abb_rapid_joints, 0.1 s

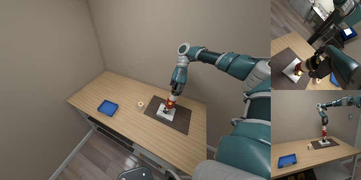R joints 111 60 -119 76 129 -108 -135, 459 -363 307, 1 2 -100, -86 51 0, 64, tips 15 7 124, 24 86 125, 7 87 125, -10 40 66, -21 39 59. Torso joints 840. Base. Camera 133 -24 713, 67 -15 -72, -22 -97 0
MoveAbsJ [110.6,59.8,-119.5,75.7,128.9,-108.1,-135.2], vmax, fine, tool0;
g_MoveTo 64.4;
Set_thumb [15.4,7.0,124.4];
Set_index [24.1,86.3,125.4];
Set_middle [6.6,86.5,125.3];
Set_ring [-9.8,40.2,66.0];
Set_little [-21.5,38.9,59.4];
Set_torso [840.4];
Set_base [0.0,0.0,0.0];

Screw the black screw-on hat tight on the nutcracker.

MoveAbsJ [111.1,56.0,-120.9,78.2,120.6,-113.1,-152.4], vmax, fine, tool0;
Set_thumb [15.5,6.6,124.4];
Set_index [24.1,86.0,125.4];
Set_middle [6.1,86.8,125.3];
Set_little [-21.5,39.0,59.5];
